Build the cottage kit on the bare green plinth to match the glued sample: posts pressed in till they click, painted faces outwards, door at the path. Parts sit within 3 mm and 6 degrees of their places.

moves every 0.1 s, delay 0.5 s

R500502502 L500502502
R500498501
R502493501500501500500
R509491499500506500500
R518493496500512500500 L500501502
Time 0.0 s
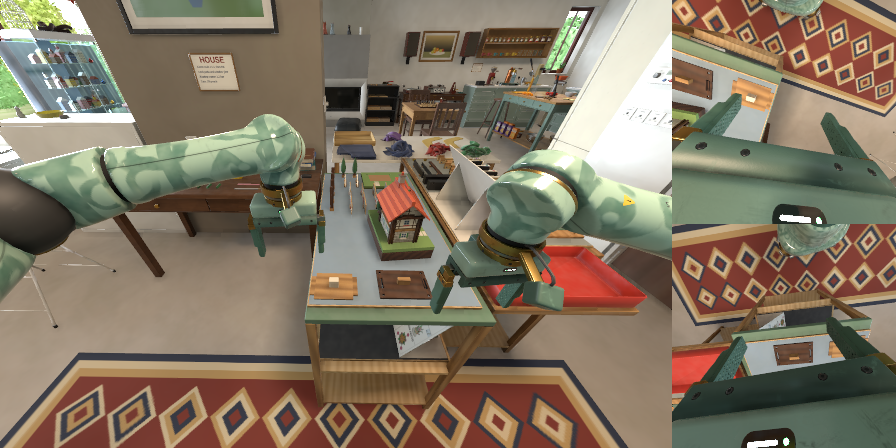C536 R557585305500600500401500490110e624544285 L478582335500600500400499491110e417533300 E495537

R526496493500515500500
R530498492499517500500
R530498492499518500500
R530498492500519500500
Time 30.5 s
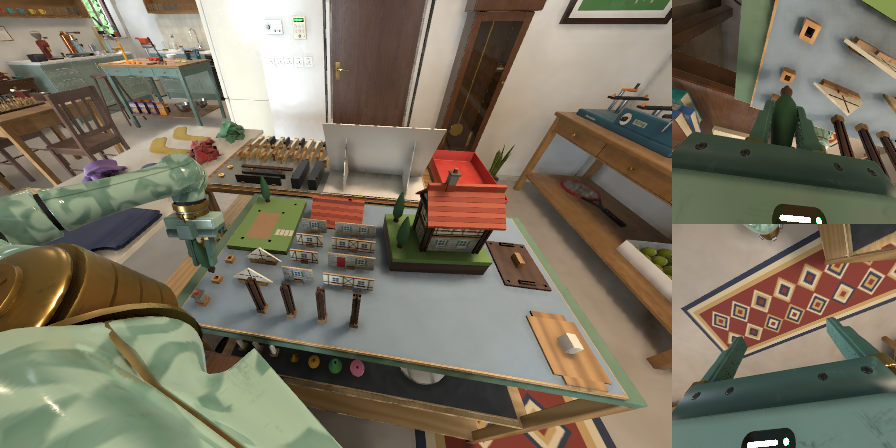C542 R620576182500600500534500594110e576500128 L420611335500594466600500500028e382550294 E539542

L511496517500480500500
L515499524500473500500
L517500528500469500500e508499516
L518501530500467500500
L519501531501466500500
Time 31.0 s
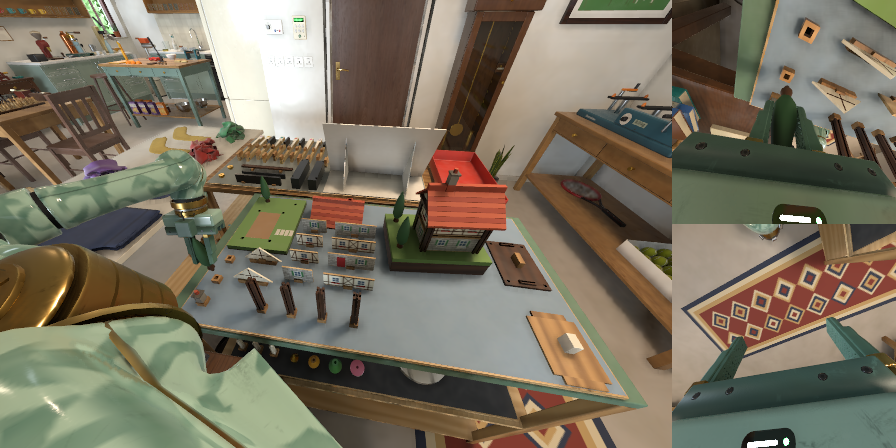C542 R620576182500600500534500594110e577500128 L421609336502594466600499503028e382549294 E539542

L518501531501466500500
L517500531501466500500
L517500531501466500500
L517501531501467499500
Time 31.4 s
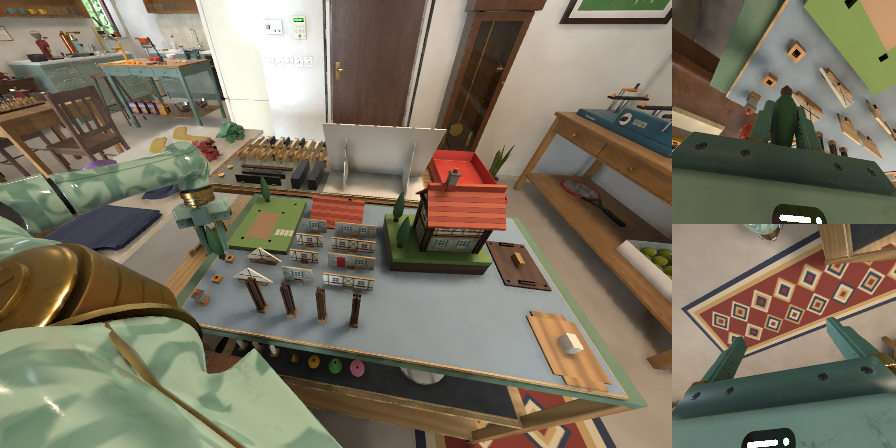C542 R620576182500600500534500594110e576500128 L426608345513594468592500539028e384547300 E539542

L517501532501466499500
L517501532501466500500
L516500532501466500500
L515500532501466500500
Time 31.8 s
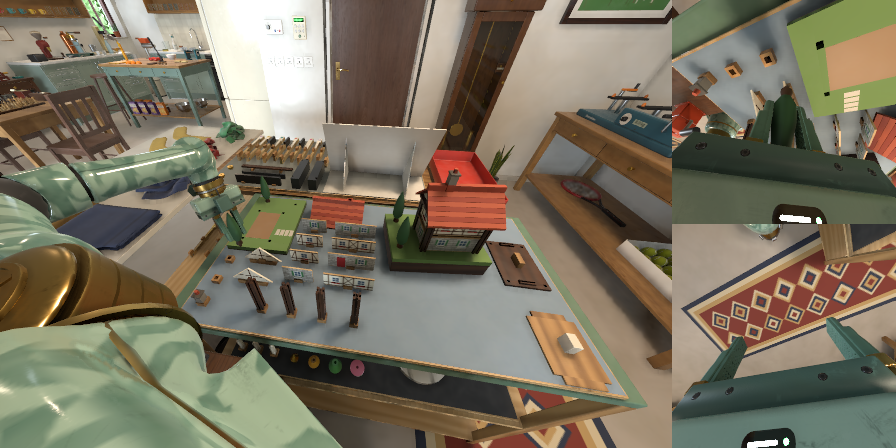C542 R620576182500600500534500594110e577500128 L434609359527594478561501579028e388545307 E539542

L515500532501466500500
L515501532500467500500
L514501531500467500500
L514501531501466500500
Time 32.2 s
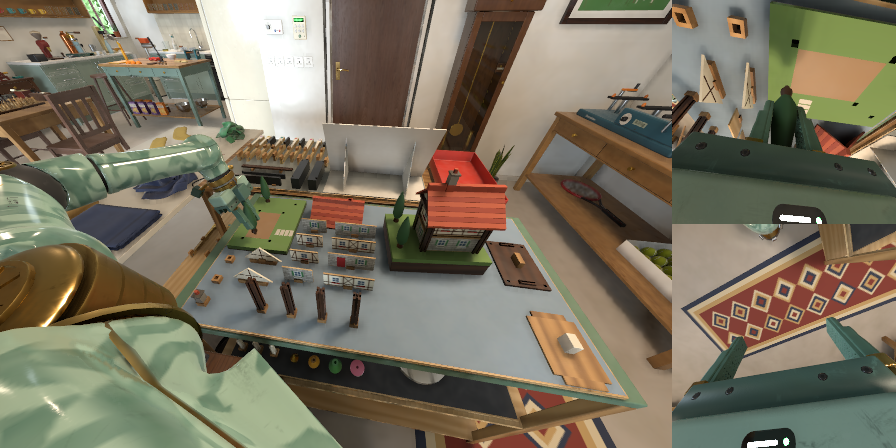C542 R620576182500600500534500594110e577500128 L442610373534594494516501599028e391543312 E539542

L514500532501466500500
L514500531501466500500e522493520
L514500531501466500500e525491519
L513499531501467500500e530492521
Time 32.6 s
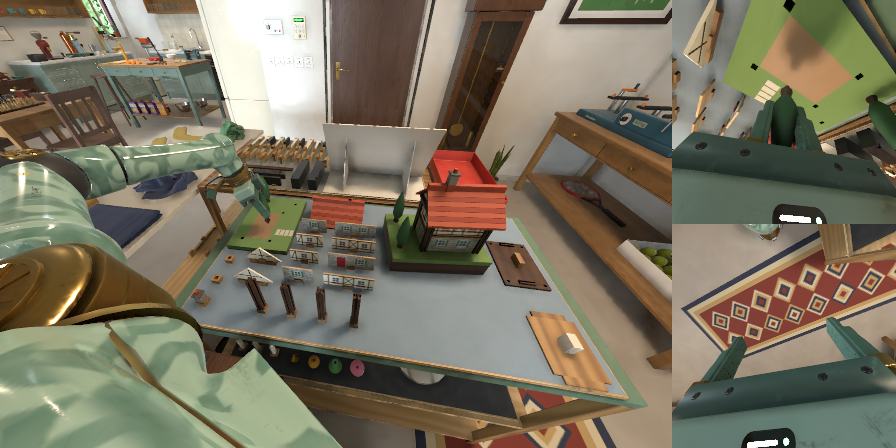C542 R620576182500600500534500594110e577500128 L448610386532594511467501594028e397541319 E539542

L513500530501467500500e533493520
L513501529501467500500
L511501526501470500500
L509502522500475500500
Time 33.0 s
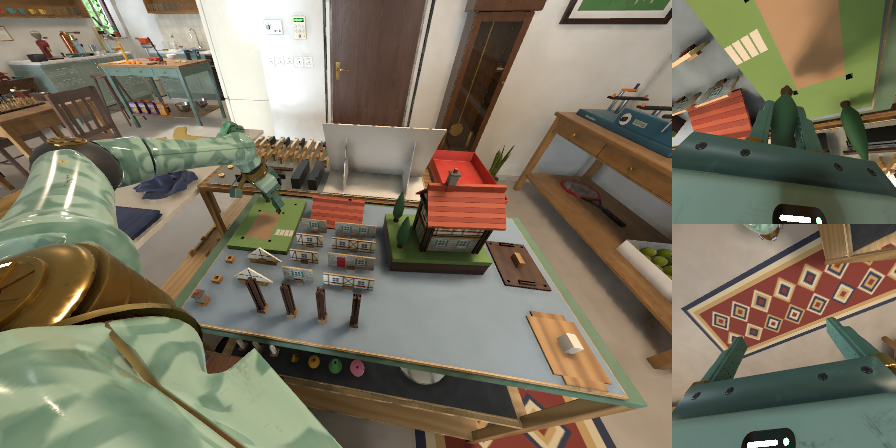C542 R620576182500600500534500594110e577500128 L454611400523594525425501567028e405540327 E539542

L505506514500484501500
L502509506500493501500
L500506501501497500500
hold
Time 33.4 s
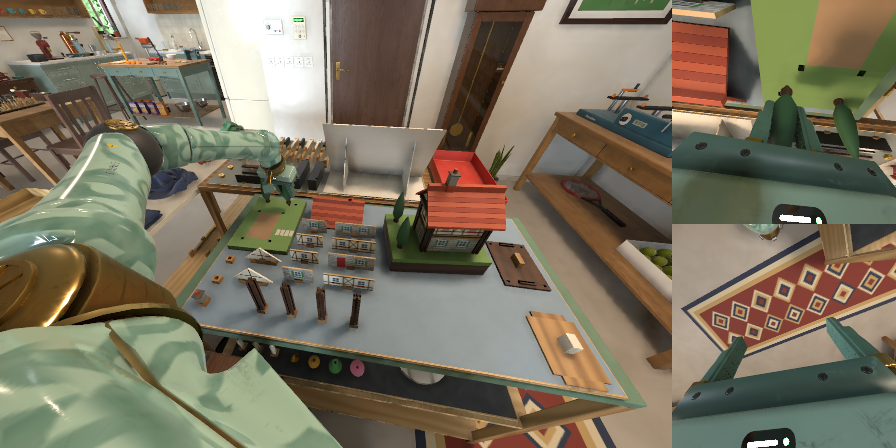C542 R620576182500600500534500594110e577500128 L460612413509594533403501524028e419537336 E539542

hold
hold
L500502500
L500504501
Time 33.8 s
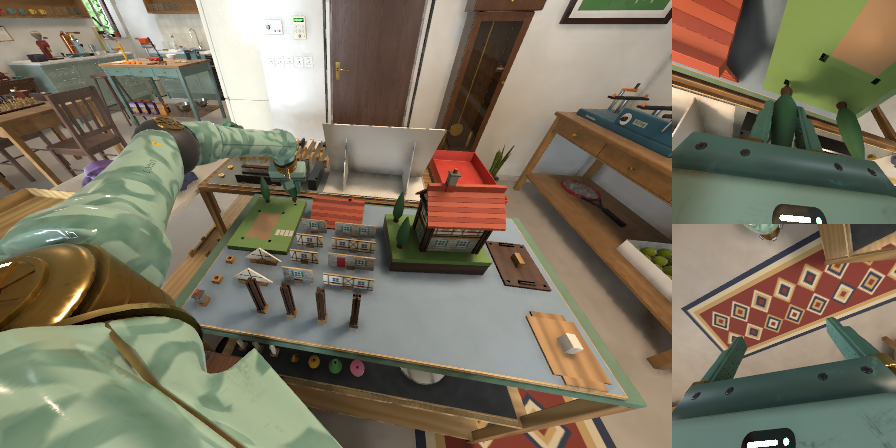C542 R620577182500600500534500594110e577500128 L462614419499594534400500499028e431538340 E539542

L500505500
L500505500
L499505500
L499505500
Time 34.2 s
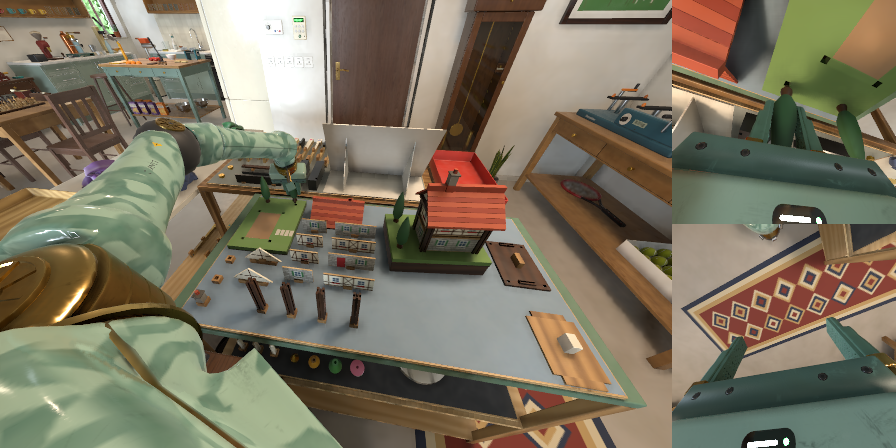C542 R620577182500600500534500594110e577500128 L462615419499594535400500498028e430538340 E539542

L500505499500501500500
L500505499
L500504500
L500503500
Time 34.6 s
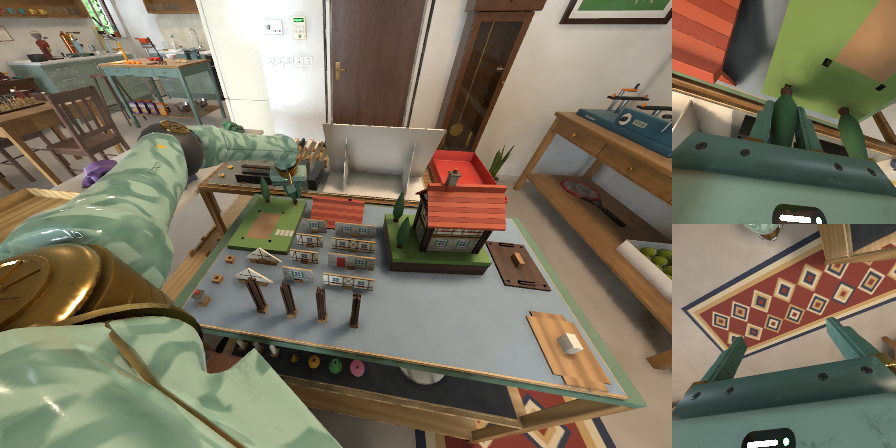C542 R620577182500600500534500594110e577500128 L462617420499594535400500498028e431540340 E539542

L500502500
hold
hold
L500502500499500500515
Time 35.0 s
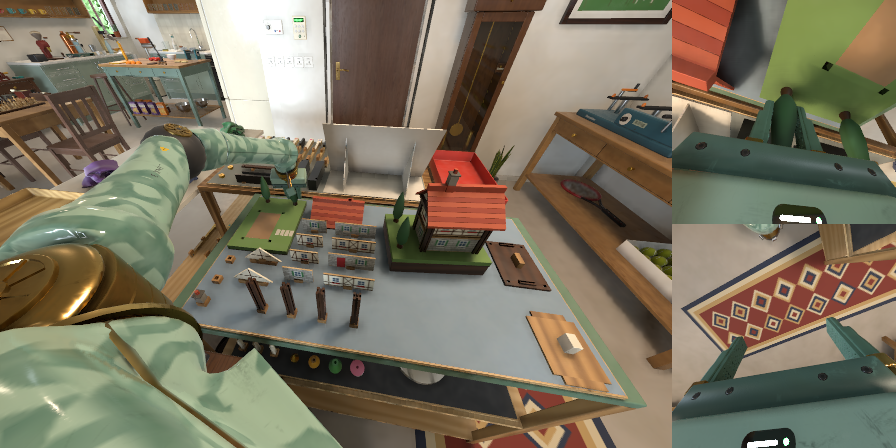C542 R620577182500600500534500594110e577500128 L462619419500594535400500498028e432541340 E539542

L500502500500500500514
hold
hold
L500495499
L500490500
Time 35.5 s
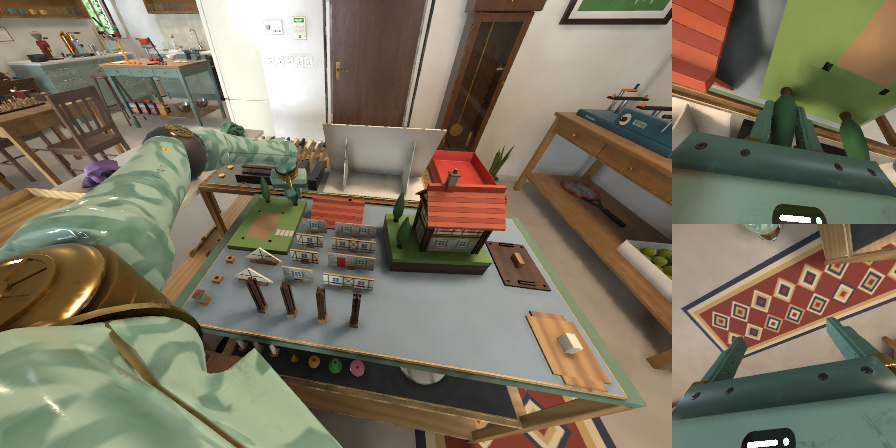C542 R620577182500600500534500594110e577500128 L462620420499594534400500498028e432541341 E539542

L500480500
L500468499
L499462498500501500500
L499465497499502500500
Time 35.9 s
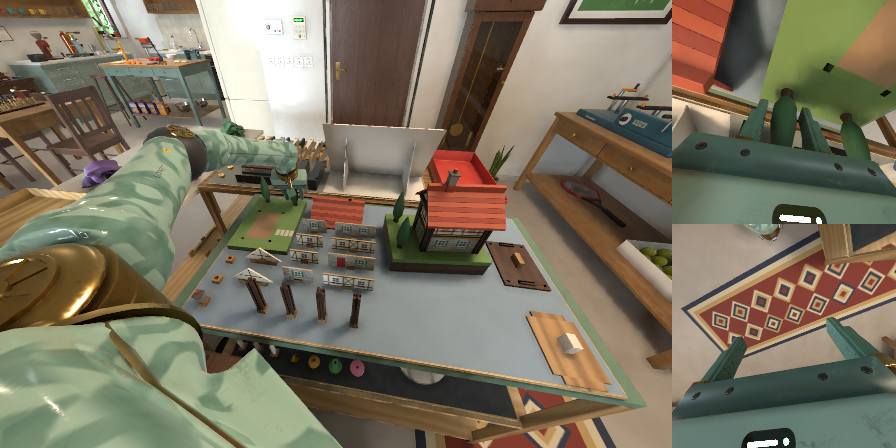C542 R620576182500600500534500594110e577500128 L462620420499594535400500498043e432541341 E539542

L500475490499509500500
L501487481500519500500
L500494472500526501503
L500496466500531500500
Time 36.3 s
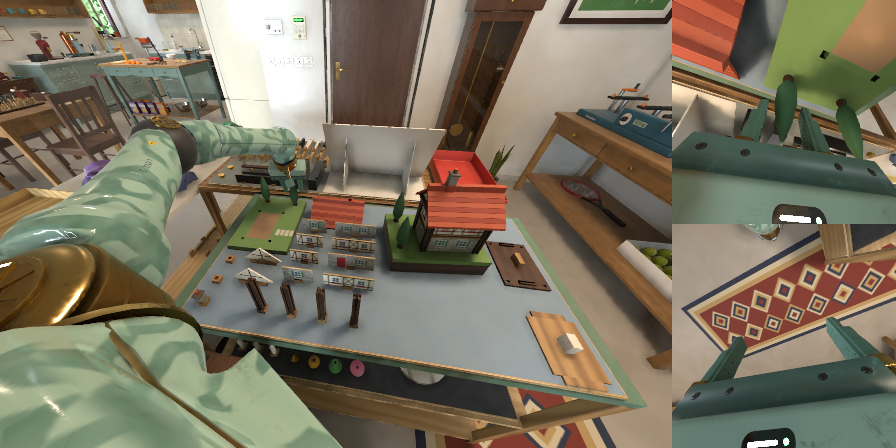C542 R620576182500600500534500594110e577500128 L462610419500594535400500499042e430538340 E539542

L500497463500535500500
L500496463500535500496
L500497462499535500500
L500497461499536500500
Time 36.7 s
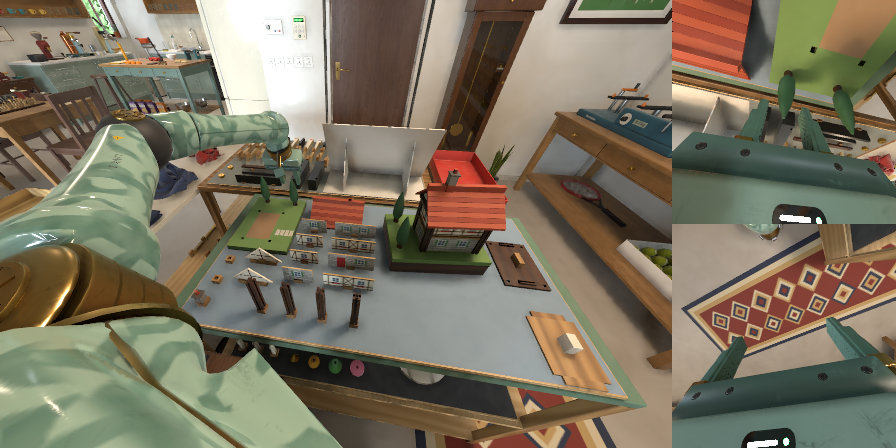C542 R620577182500600500534500594110e577500128 L462601414506594534402500518042e421534336 E539542

L499497461499535500500
L499497461499535500500
L499497460499536500500
L499497460499535500500
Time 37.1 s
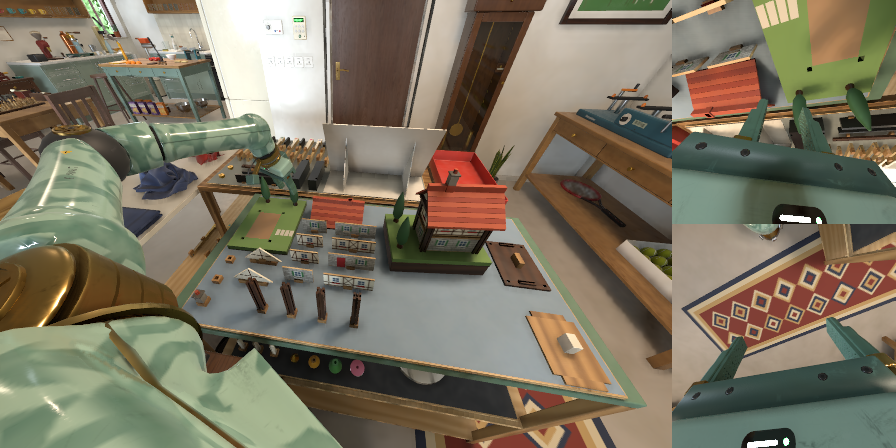C542 R620577182500600500534500594110e577500128 L463599398521594528422499563041e407537328 E539542

L498497461499535500503
L498497461499535500500e492506489
L497497460499535501495e493506491
L497497460499535501500e495506492
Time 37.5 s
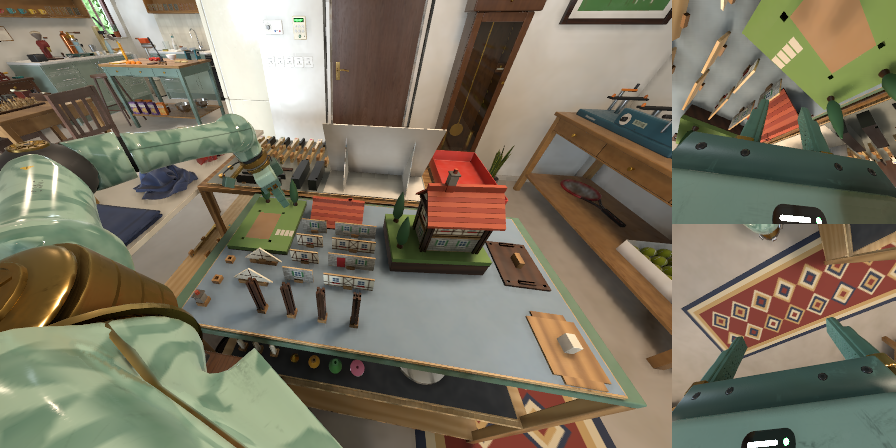C542 R620577182500600500534500594110e577500128 L462597381532594513465499593041e398540321 E539542

L497496461499536500500
L496497461499536500500
L496497461499535500500
L496497461499535500500
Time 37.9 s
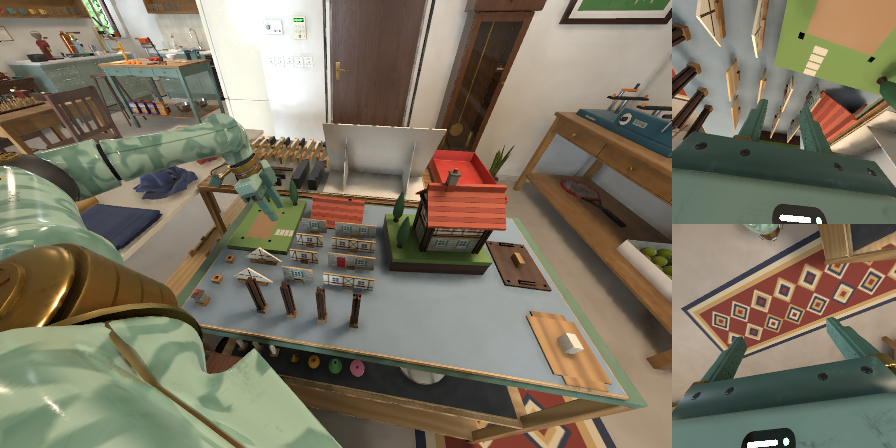C542 R620576182500600500534500594110e577500128 L461595365534594496515499599042e393541315 E539542

L495497461499535501500
L495496462499535501500
L495496462499536501503
L495497463499535500500e502502500
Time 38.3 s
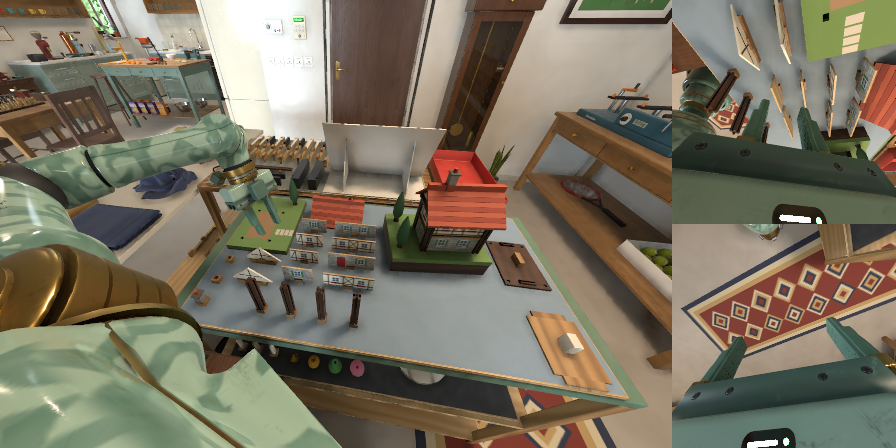C542 R620576182500600500534500594110e576500128 L460594348527594479563499578040e391543312 E539542

L495498465499533500496e502503501
L496498469499529500500
L497501477499522501500
L498507488499512501506
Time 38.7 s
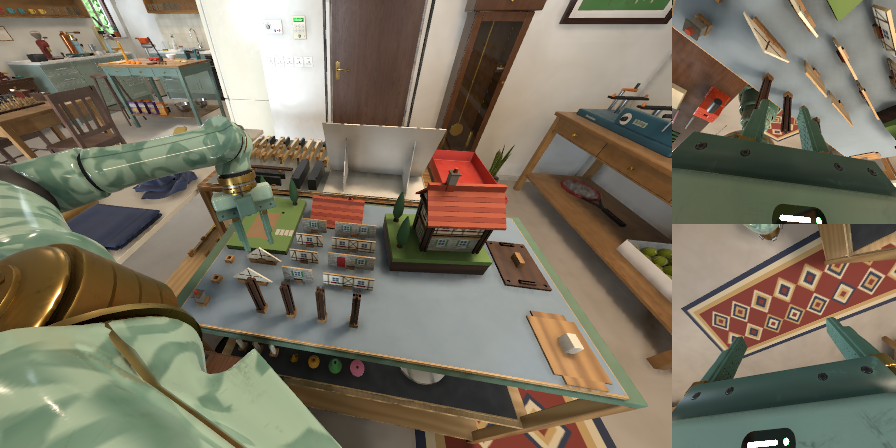C542 R620576182500600500534500594110e576500128 L458592332513594469593500537040e390543310 E539542

L499508495499505500500
hold
hold
L500500500
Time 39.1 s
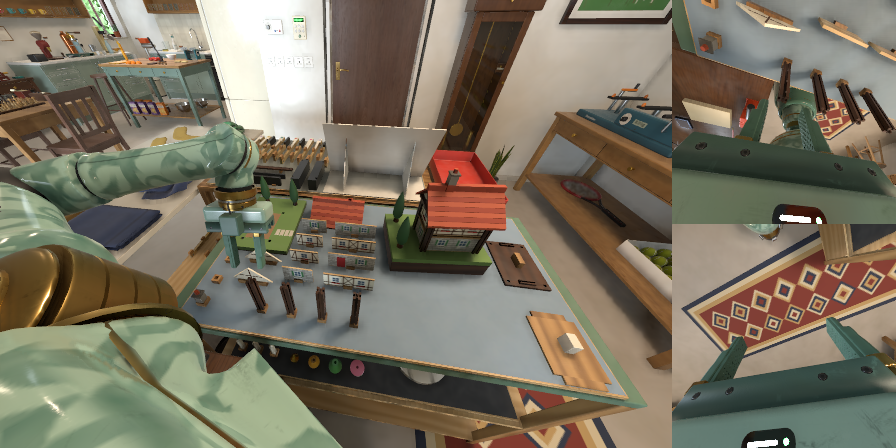C542 R620576182500600500534500594110e577500128 L456591318498594467600500492043e390544311 E539542

hold
hold
hold
L500503498
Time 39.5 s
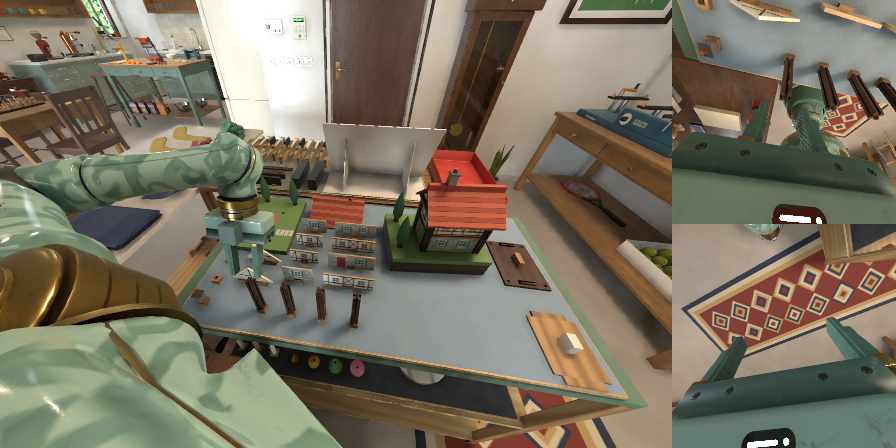C542 R620576182500600500534500594110e577500128 L456594316495594466599500484039e390544311 E539542

L500507497501500500503
L499513496
L499518497500500500491
L499521498
L500521499
L500516500
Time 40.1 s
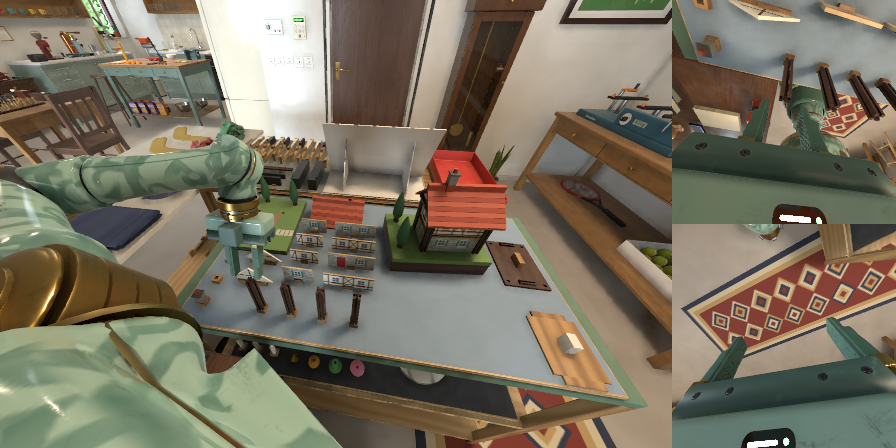C542 R620576182500600500534500594110e576500128 L456595315495594466599500484041e390544311 E539542

L500509500
L500504500
hold
hold
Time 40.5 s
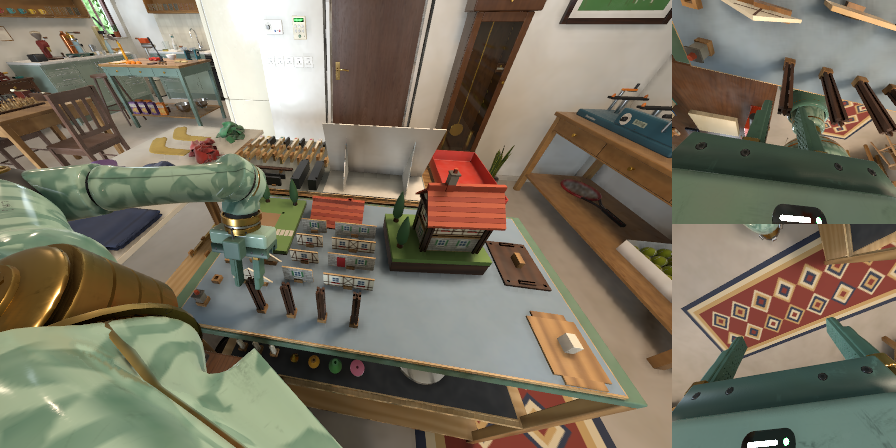C542 R620576182500600500534500594110e577500128 L456603314494594466599500484032e390544311 E539542

L499500500500500500467
hold
L500500500
hold
